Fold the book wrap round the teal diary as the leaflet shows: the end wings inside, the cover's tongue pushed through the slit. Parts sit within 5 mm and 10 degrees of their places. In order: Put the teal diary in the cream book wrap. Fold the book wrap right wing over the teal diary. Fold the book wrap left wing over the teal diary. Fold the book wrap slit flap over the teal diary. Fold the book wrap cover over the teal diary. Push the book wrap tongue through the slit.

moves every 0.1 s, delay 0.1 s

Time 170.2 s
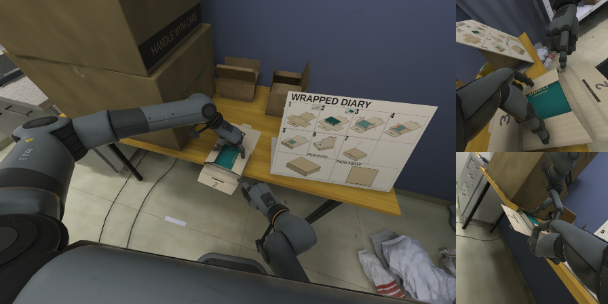C553 R518650311481590539461457581000t535577594i530610621m506541564r487538559e564615189 L501637352501600500402501519071t516518619i528404626m506456575r487460567e408572309 E509553

hold
Li500503501
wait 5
Li500501500
hold
Li500501500
Li500501500
Li499500500
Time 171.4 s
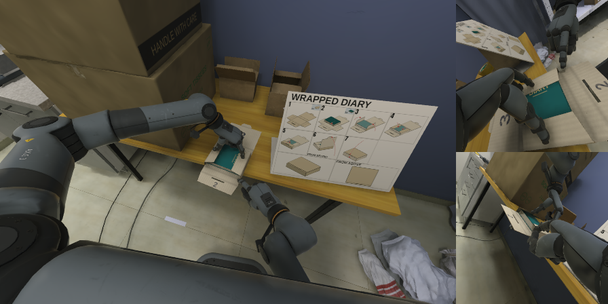C553 R518650311482590539461457581000t535577594i529610621m506541564r487538559e564615189 L501637352501600500402501519071t516518619i528404626m506456575r487460567e408572309 E509553

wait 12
Li500499500
Li500499500
hold
hold
hold
hold
hold
hold
hold
Li500499499
hold
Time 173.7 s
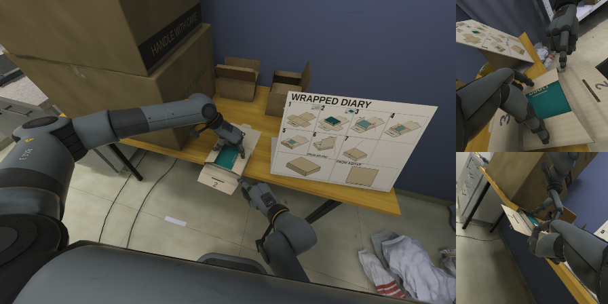C553 R518650311482590539461457581000t535577594i530610621m506541564r487538559e564615189 L501637353501600500402501519071t516518619i528403626m506456575r487460567e408572309 E509553

hold
hold
Li500502501
Li500503501
hold
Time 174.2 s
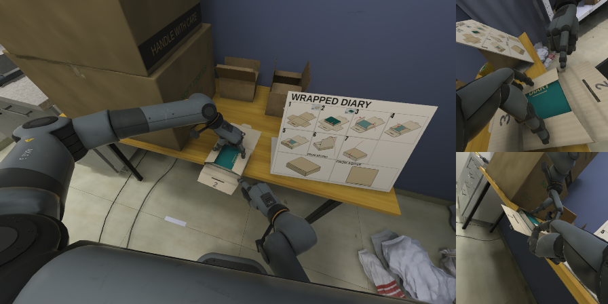C553 R518650311482590539461457581000t535577594i530610621m506541564r487538559e564615189 L501637353501600500402501519072t516518619i528403625m506456575r487460567e408572309 E509553

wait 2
Li500502500
Li500502501
hold
Li500502501
hold
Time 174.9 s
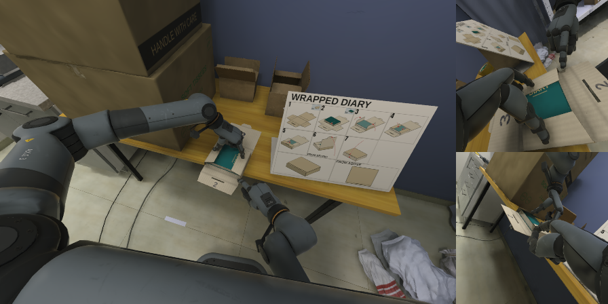C553 R518650311482590539461457581000t535577594i530610621m506541564r487538559e564615189 L501637352501600500402501519071t516518619i528405626m506456575r487460567e408572309 E509553

Li500501500
hold
Li500499499
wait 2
Li500499500
Lt501499500i500500501
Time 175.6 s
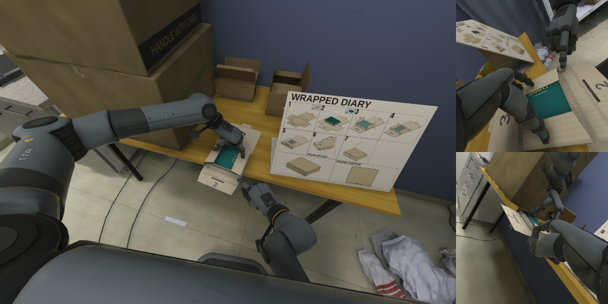C553 R518650311482590539461457581000t535577594i529610621m506541564r487538559e564615189 L501637352501600500402501519071t516518619i528404625m506456575r487460567e408572309 E509553

hold
Li500502500
Li500501500
Li500499500
Li500499500
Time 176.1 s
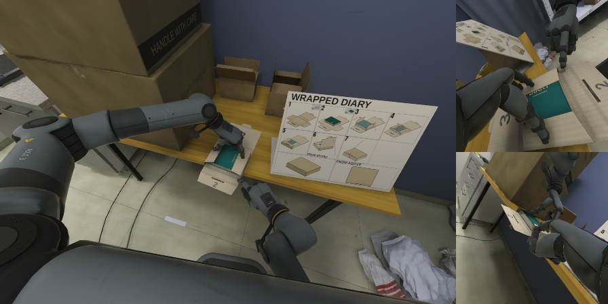C553 R518650311481590539461457581000t535577594i530610621m506541564r487538559e564615189 L501637352501600500402501519071t517518618i528404626m506456575r487460567e408572309 E509553

Li500499499
Lt500499501i500498499
R500500502
R500500505
R500500507 L500501500500499500500
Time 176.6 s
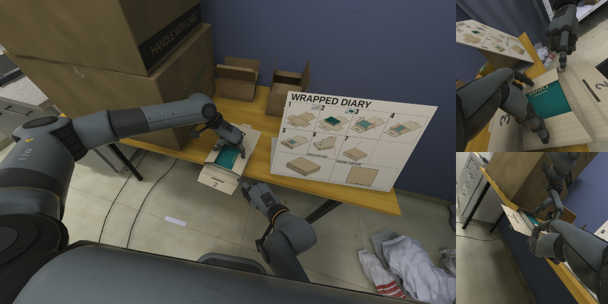C553 R518650311481590539461457581000t535577594i530610621m506541564r487538559e564615189 L501637353501600500402501519072t516518619i528402625m506456575r487460567e408572309 E509553

R502500507 L501501502500498500500
R505500506 L501501503500497500500i500501500
R506500507 L501501504501496500500
R506500508 L501501505501495500500
R506500507 L501501505500495500500i500502500
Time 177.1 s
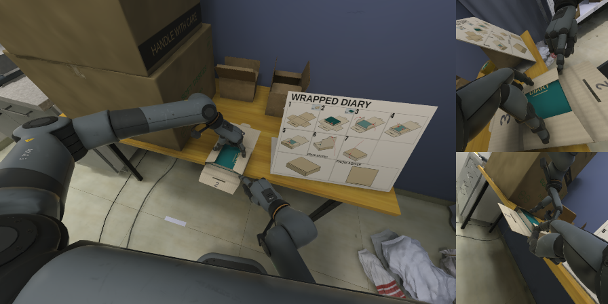C553 R520650315481590539461457581000t535577594i529610621m506541564r487538559e565617193 L502637354501600500401501515072t517518619i528401625m506456575r487460567e408572309 E509553

R506500507i500501500 L501501505500495500500i500503501
R506500507 L501501505500495500500
R505500506 L501501504500496500500i500503501
R503500504 L501502503500497500500i500503501
R502500501i500501499 L500502503500498500500
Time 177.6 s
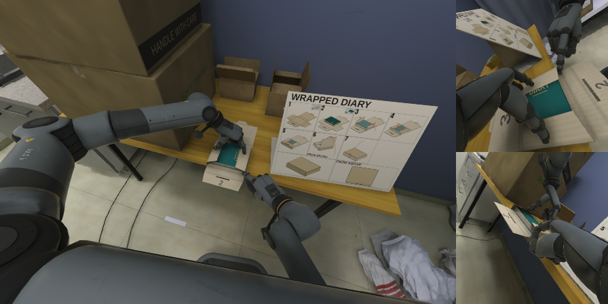C553 R523650319481590539461457581000t535577594i530610621m506541564r487538559e569618197 L502637356501600500400501506071t517518619i528403626m506456575r487460567e408572309 E509553

R500499495500499500500 L500501502
R499498492500498501500
R499499495500498501500 Li500501500
Ri500499500 Lt499499500
Li500500499
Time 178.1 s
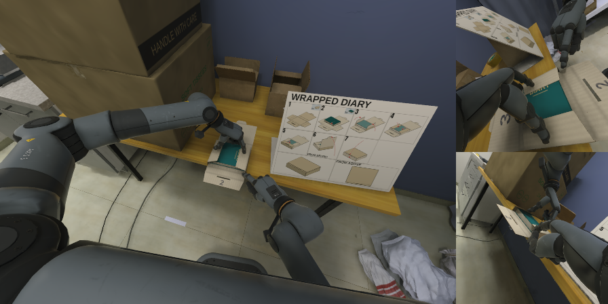C553 R523650317480590539460456580000t535577594i530611620m506541564r487538559e571617196 L502637357501600500400501504071t517518619i528404626m506456575r487460567e408572309 E509553

Li500499499
Li500499500
Li500500501
Li500501501
hold
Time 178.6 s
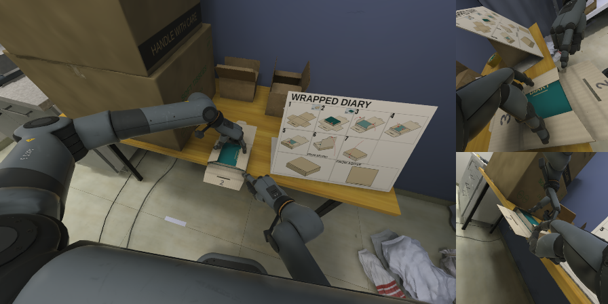C553 R523650317480590539459456580000t535577594i529610620m506541564r487538559e572617196 L502637357501600500400501504071t516518618i528403626m506456575r487460567e408572309 E509553

L500501500
Li500500499
Li500499499
Li500498499
hold
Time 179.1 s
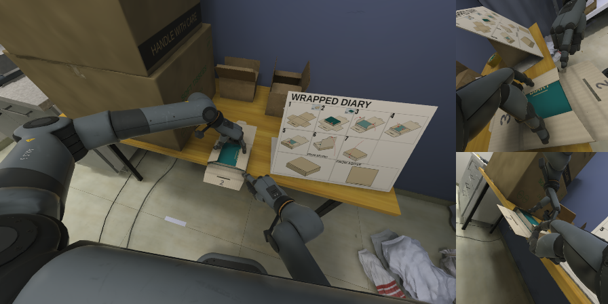C553 R523650317480590539459456580000t535577594i529610620m506541564r487538559e571617196 L502637357501600500400501504071t516518618i528403625m506456575r487460567e408572309 E509553

hold
Li500501501
hold
Li500502501
hold
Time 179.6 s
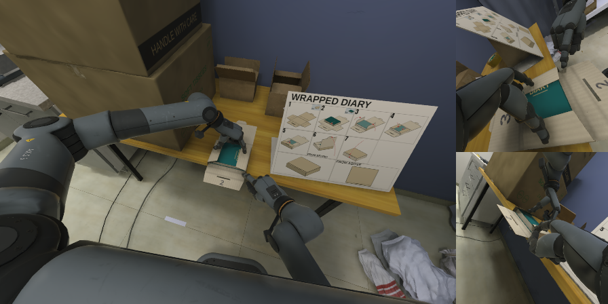C553 R523650317480590539459456580000t535577594i529610620m506541564r487538559e571617196 L502637357501600500400501504072t516518618i528403626m506456575r487460567e408572309 E509553

Li500501500
Li500500499
Li500499499
hold
Li500499500
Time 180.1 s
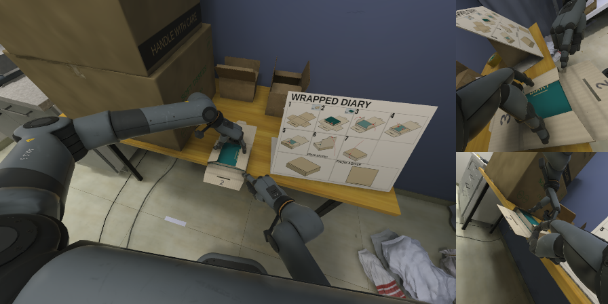C553 R523650317480590539459456580000t535577594i529610620m506541564r487538559e571617196 L502637357501600500400501504071t516518618i528403625m506456575r487460567e408572309 E509553

hold
Li500501501
Li500502501
hold
hold
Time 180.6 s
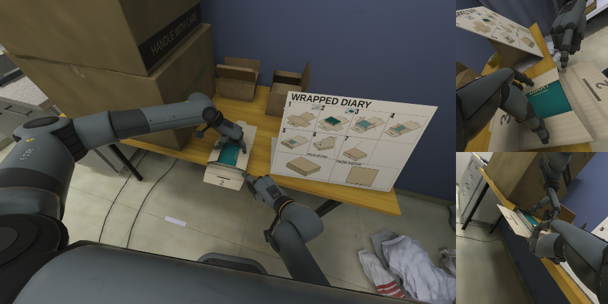C553 R523650317480590539459456580000t535577594i529610620m506541564r487538559e572617196 L502637357501600500400501504071t516518618i528403626m506456575r487460567e408572309 E509553

hold
Li500500499
Li500499499
Li500498499
Li500499500
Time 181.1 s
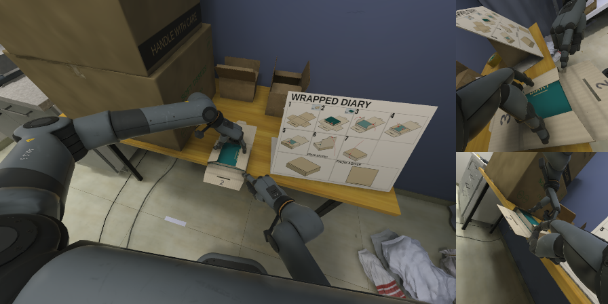C553 R523650317480590539459456580000t535577594i529610620m506541564r487538559e571617196 L502637357501600500400501504071t516518618i528403625m506456575r487460567e408572309 E509553

hold
Li500501501
Li500502501
hold
hold
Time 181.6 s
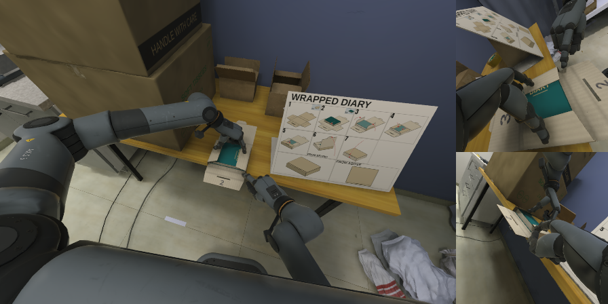C553 R523650317480590539459456580000t535577594i529610620m506541564r487538559e572617196 L502637357501600500400501504071t516518618i528403626m506456575r487460567e408572309 E509553

hold
Li500500499
Li500499499
Li500498499
Li500499500
hold
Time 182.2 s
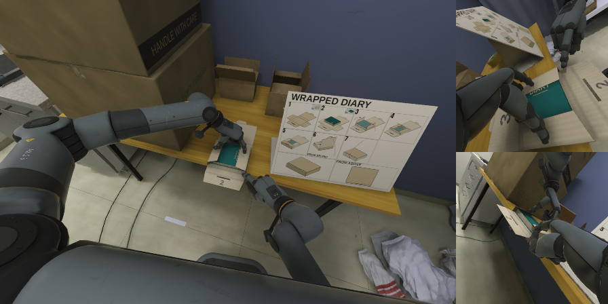C553 R523650317480590539459456580000t535577594i529610620m506541564r487538559e571617196 L502637357501600500400501504072t516518618i528402625m506456575r487460567e408572309 E509553

Lt500499501i500501501
Li500502501
hold
hold
hold
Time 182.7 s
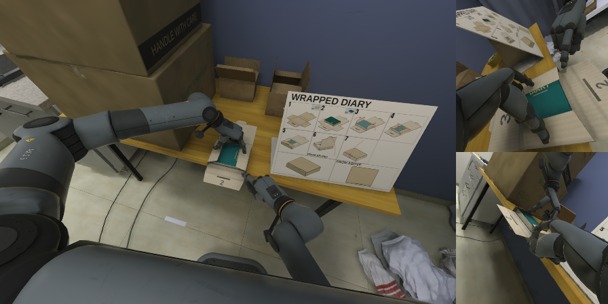C553 R523650317480590539459456580000t535577594i529610620m506541564r487538559e572617196 L502637357501600500400501504071t516518619i528403626m506456575r487460567e408572309 E509553

Li500500499
Li500499499
Li500498499
hold
Li500500501
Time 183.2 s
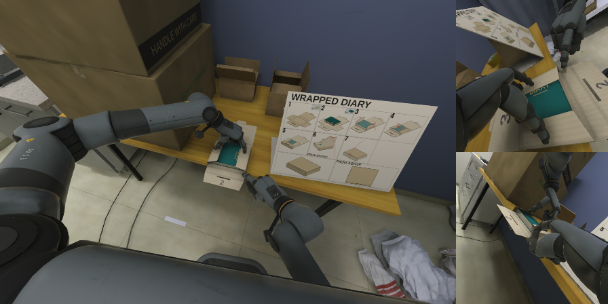C553 R523650317480590539459456580000t535577594i529610620m506541564r487538559e572617196 L502637357501600500400501504072t516518619i528402625m506456575r487460567e408572309 E509553

hold
Li499502500
hold
Li500500499
hold
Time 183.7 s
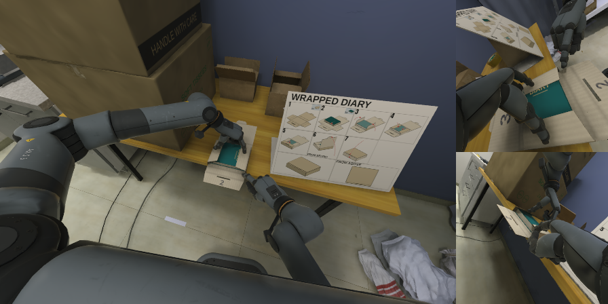C553 R523650317480590539459456580000t535577594i529610620m506541564r487538559e571617196 L502637357501600500400501504072t516518619i528403625m506456575r487460567e408572309 E509553

hold
Li500501500
Li499502501
Li499503501
hold
hold
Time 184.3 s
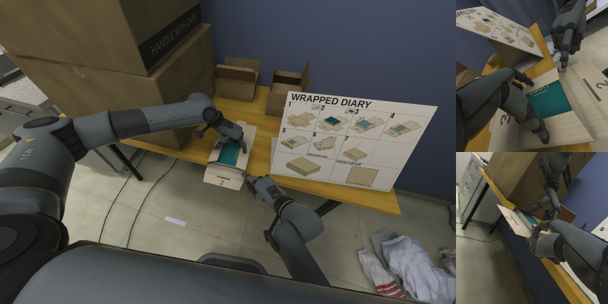C553 R523650317480590539459456580000t535577594i529610620m506541564r487538559e571617196 L502637357501600500400501504072t516518619i528403626m506456575r487460567e408572309 E509553

hold
Li499503501
hold
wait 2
Li500501500
hold
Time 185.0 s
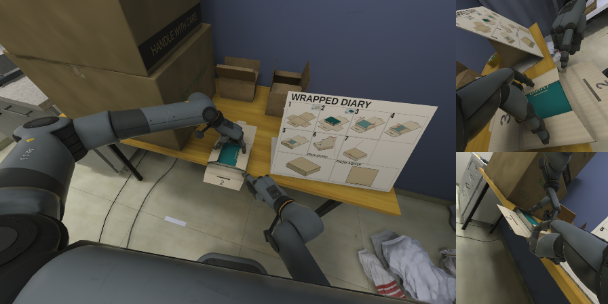C553 R523650317480590539459456580000t535577594i530610620m506541564r487538559e571617196 L502637357501600500400501504071t516518619i528404626m506456575r487460567e408572309 E509553

hold
Li500500499
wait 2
Li500502501
Li499504502
hold
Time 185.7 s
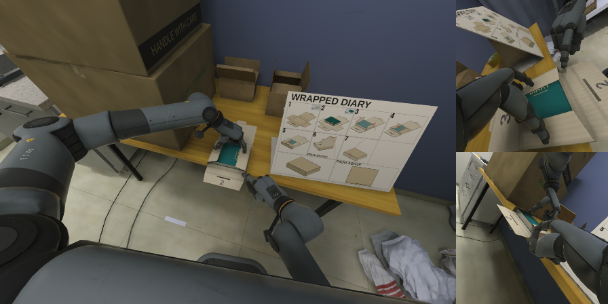C553 R523650317480590539459456580000t535577594i530610620m506541564r487538559e571617196 L502637357501600500400501504071t516518619i528403625m506456575r487460567e408572309 E509553

Li500502500
hold
Li500500499
hold
Li500501500
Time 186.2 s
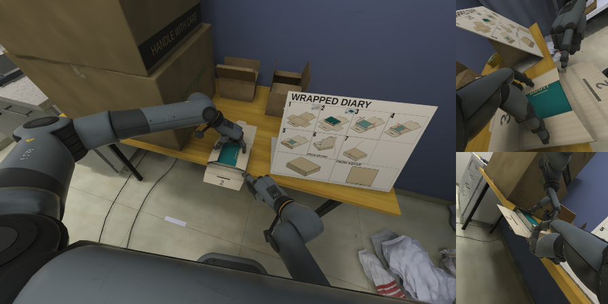C553 R523650317480590539459456580000t535577594i529610620m506541564r487538559e571617196 L502637357501600500400501504071t516518619i528405626m506456575r487460567e408572309 E509553

Li500501501
hold
Li500502501
hold
hold
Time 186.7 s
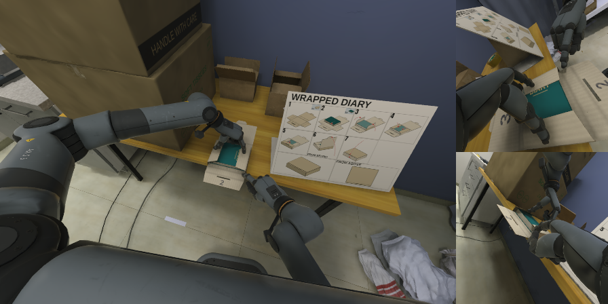C553 R523650317480590539459456580000t535577594i529610620m506541564r487538559e571617196 L502637357501600500400501504070t516518619i528405626m506456575r487460567e408572309 E509553

Li500501500
Lt501499500i500500499
hold
Li500499500
Lt500499501
Li500501501
hold
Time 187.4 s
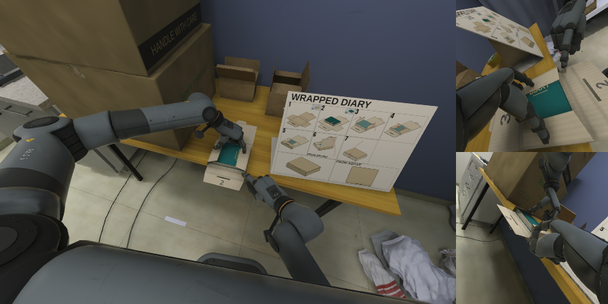C553 R523650317480590539459456580000t535577594i530610620m506541564r487538559e572617196 L502637357501600500400501504071t517518618i528404626m506456575r487460567e408572309 E509553

hold
hold
Li500499499
hold
Li500498499
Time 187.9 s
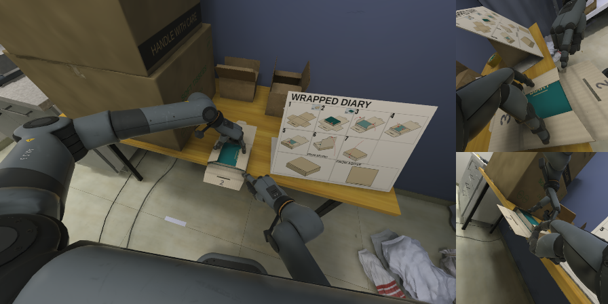C553 R523650317480590539459456580000t535577594i529610620m506541564r487538559e571617196 L502637357501600500400501504071t517518619i528405626m506456575r487460567e408572309 E509553

Li500499500
Li500501500
hold
hold
Lt499498500i499502501
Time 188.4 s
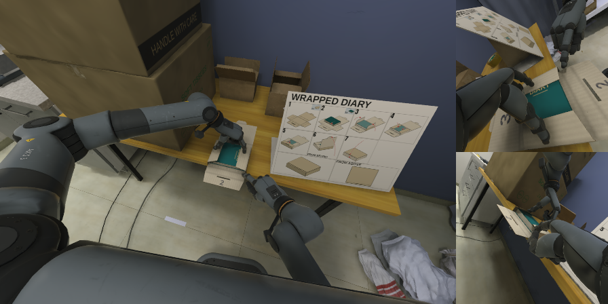C553 R523650317480590539459456580000t535577594i529610620m506541564r487538559e571617196 L502637357501600500400501504072t517518619i528404625m506456575r487460567e408572309 E509553

hold
Li499503501
hold
Lt500499501i500502500
Li500501500
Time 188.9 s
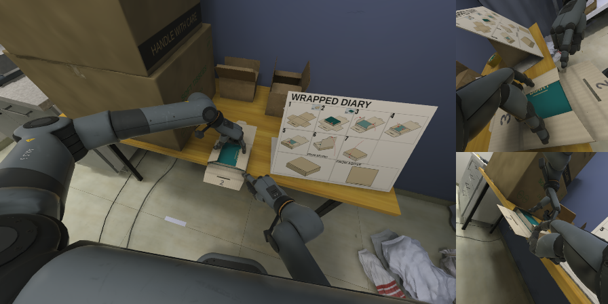C553 R523650317480590539459456580000t535577594i529610620m506541564r487538559e571617196 L502637357501600500400501504070t516518618i528405626m506456575r487460567e408572309 E509553

hold
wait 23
R497499494502497500500 L500503500
R492500487503494501500 L500505500t501499500
R487502479505493503500 L500507500
R484506474506493504500 L500508500e501500501
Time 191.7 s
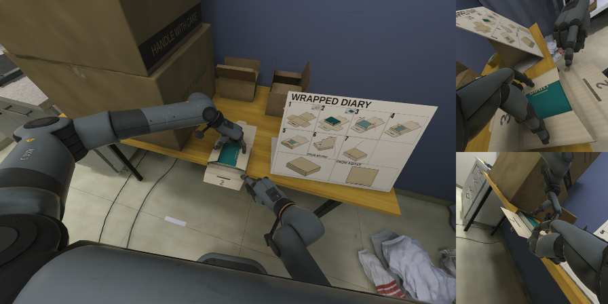C553 R521649314478589540456454577000t535577594i530610620m506541564r487538559e575615194 L503638357501600500400501504071t516518618i528405626m506456575r487460567e408572309 E509553

R483514475505495504500 L499509500
R484521481505498504500
R489523490504499503500 Lt500499501
R495520499502499502500 L499508500
R501513510
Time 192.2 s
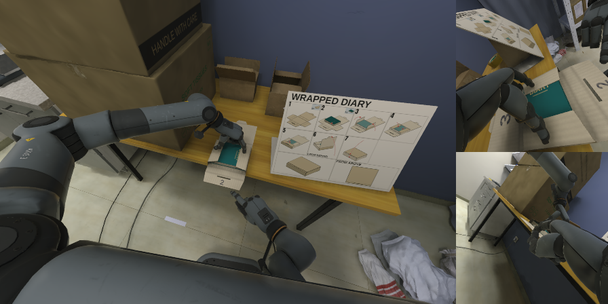C553 R513657303469582547454443568000t535577594i530610620m506541564r487538559e575610187 L503638357503600500400503504070t517518618i528405626m506456575r487460567e408572310 E509553

R504505517
R504494514
R503485508
R503480507499501499500i500499501
R504480510498501499500 Lt499499500
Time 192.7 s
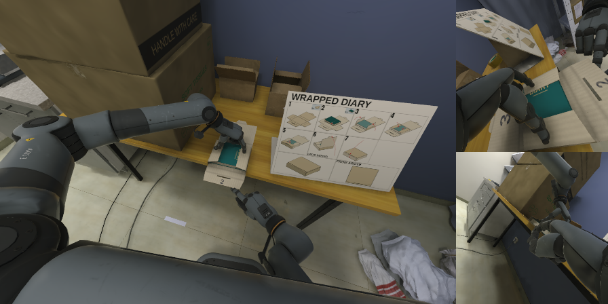C553 R514657308468582548454443568000t535577594i529609620m506541564r487538559e577613192 L503638357503600500400503504071t517518618i528405626m506456575r487460567e408572310 E509553

R505480513497501499500e499504507
R506480517496501498500i500502500e499506511
R506482519496501497500i500503499e501508516 Lt500499501i500502501
R506486519496500497500e503508520
R507491519495500498500i500503499
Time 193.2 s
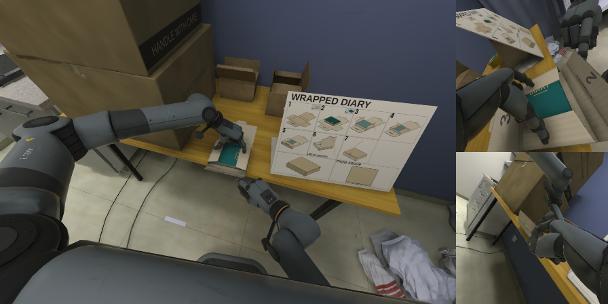C553 R516647315471585544452448571000t535577594i529609621m506541564r487538559e578615197 L503638357503600500400503504071t516518618i528405626m506456575r487460567e408572310 E509553

R507496520495501498500 Li500501500
R506499518497501498500i500502499
R505501516498500498500 Li500499499
R504503513498500499500
R504505511497501499500 Li500499499
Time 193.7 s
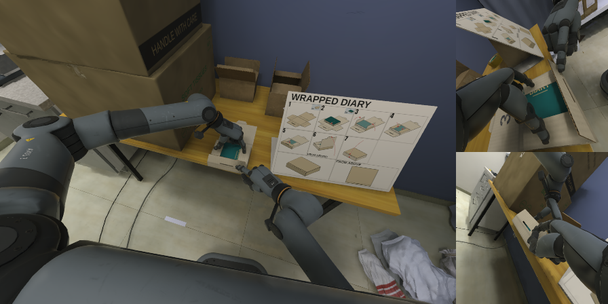C553 R519644324474589538450454573000t535577594i530611620m506541564r487538559e581619209 L503638357503600500400503504071t516518619i528405626m506456575r487460567e408572310 E509553

R504508510 Li500499500
R503510507 Li500501501
R502510504i500499500 Li500502501
R501509502499501499500i500498501 Li500501500
hold
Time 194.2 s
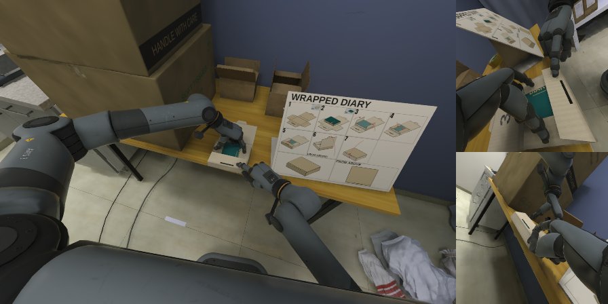C553 R520646327474589537450455574000t535577594i530613619m506541564r487538559e582619212 L503638357503600500400503504070t516517619i528405626m506456575r487460567e408572310 E509553

R501506502 Lt500497502
Ri500496502 Lt501496503
Ri499494502 Li500502501
Lt501496502
Ri499493503 Lt501495502
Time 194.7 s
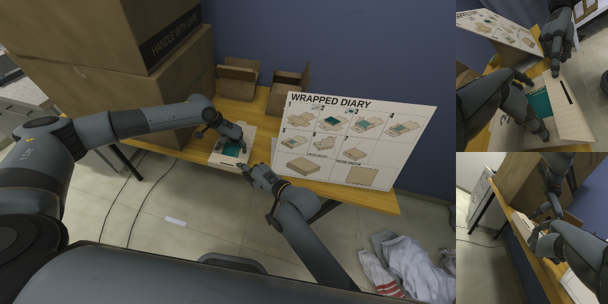C553 R520647327474589538450454574000t535577594i530613619m506541564r487538559e582619212 L503638357503600500400503504069t517516620i528404626m506456575r487460567e408572310 E509553

Lt501495502
Lt501495502
Ri499493503 Lt501494502i500501500
hold
Ri499493502 Lt500495501
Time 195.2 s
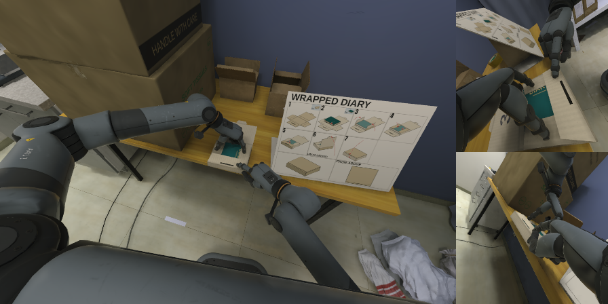C553 R520647327474589538450454574000t535577594i530612620m506541564r487538559e582619212 L503638357503600500400503504067t517514622i528404626m506456575r487460567e408572310 E509553

Ri499493502
Ri499493502
Ri499492503 Lt500498501i500501500
Lt500499501
hold
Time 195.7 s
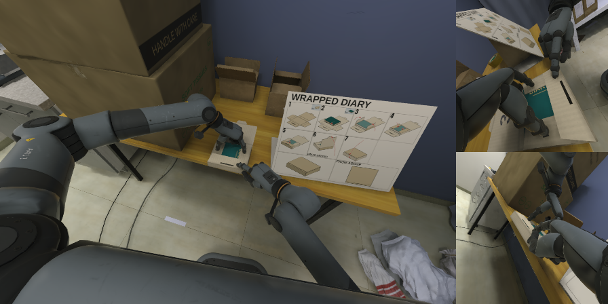C553 R520647327475589538450454574000t535577594i530611620m506541564r487538559e581619212 L503638357503600500400503504064t517511622i528404626m506456575r487460567e408572310 E509553

Ri499491503
Lt500499500
Lt500501500
hold
Ri499491503 Li500502501
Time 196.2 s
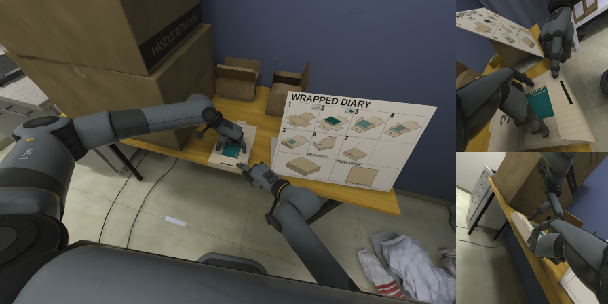C553 R520647327475589538450454574000t535577594i530611620m506541564r487538559e581619212 L503638357503600500400503504064t517512622i528404626m506456575r487460567e408572310 E509553

hold
Lt500501500
hold
Ri499490503 Li500500499
Li500499499
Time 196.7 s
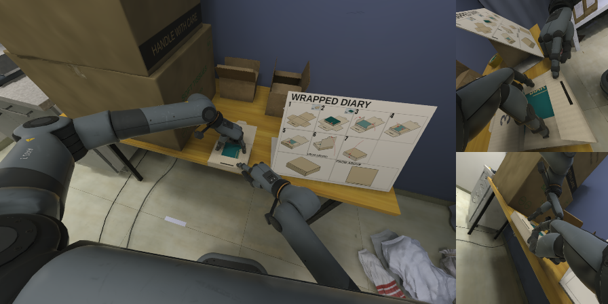C553 R520647327475589538450454574000t535577594i530611620m506541564r487538559e581619212 L503638357503600500400503504064t517512622i528405626m506456575r487460567e408572310 E509553

Lt500501499
hold
Li500501501
Lt500501500
Ri499491503
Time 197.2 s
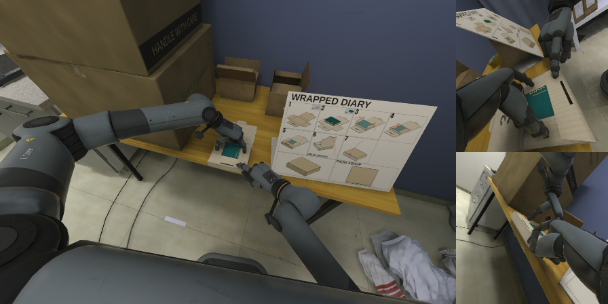C553 R520647327475589538450454574000t535577594i530610620m506541564r487538559e581619212 L503638357503600500400503504066t517513621i528404626m506456575r487460567e408572310 E509553

hold
hold
Li500499499
Lt500500499
Li500498499
Lt500499500
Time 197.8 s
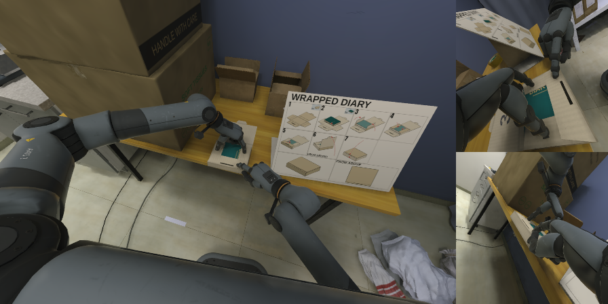C553 R520647327475589538450454574000t535577594i530610620m506541564r487538559e581619212 L503638357503600500400503504066t517513622i528404626m506456575r487460567e408572310 E509553

Lt501497501i500500501
Lt501496502i500501501
Lt501495502
Lt501496501
hold
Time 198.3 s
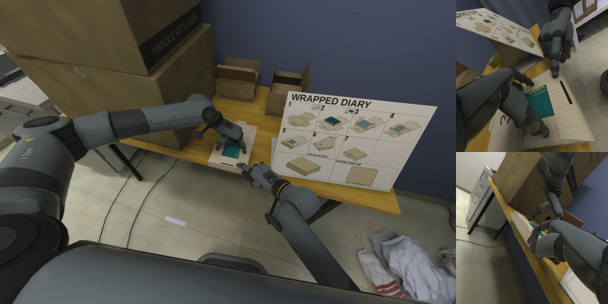C553 R520647327475589538450454574000t535577594i530610620m506541564r487538559e581619212 L503638357503600500400503504065t517511622i528403626m506456575r487460567e408572310 E509553

Li500501500
Li500500499
hold
Ri499491504 Lt500497500
Li499501501
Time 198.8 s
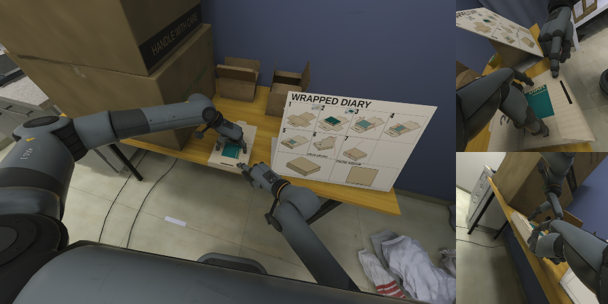C553 R520647327475589538450454574000t535577594i530610621m506541564r487538559e581619212 L503638357502600500400502504065t517511622i528402625m506456575r487460567e408572310 E509553

Li499504501
Ri499490503
Ri499489503
Ri499489503
Ri499490503 Li499504501
Ri499491502 Li499505501
hold
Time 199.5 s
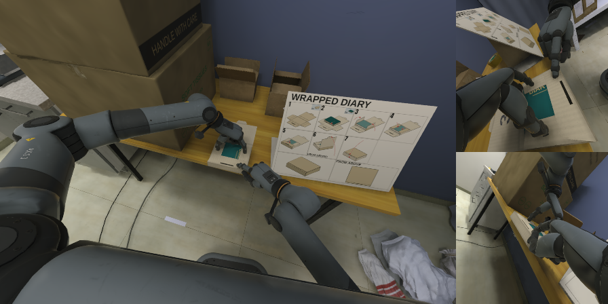C553 R520647327474589538450454574000t535577594i529609621m506541564r487538559e581619212 L503638357502600500400502504063t517510622i528403625m506456575r487460567e408572310 E509553

Ri499493502 Li499506501
Ri499492502
Li499507502
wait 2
Li499506501
Li499505500
Ri499491503 Li499504500
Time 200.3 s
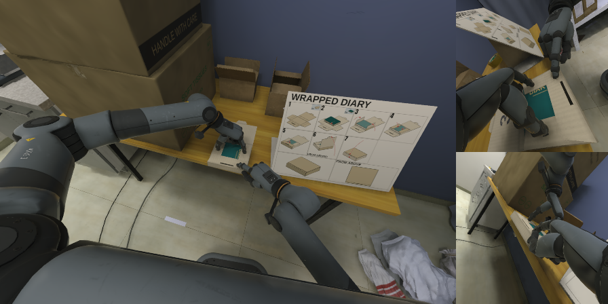C553 R520647327475589538450455574000t535577594i530610620m506541564r487538559e581619212 L503638357503600500400503504063t517510622i528404626m506456575r487460567e408572310 E509553

hold
Li499504501
hold
hold
Li499505501
hold
Li499504501
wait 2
Ri499491504 Li499503500
hold
Li499502500
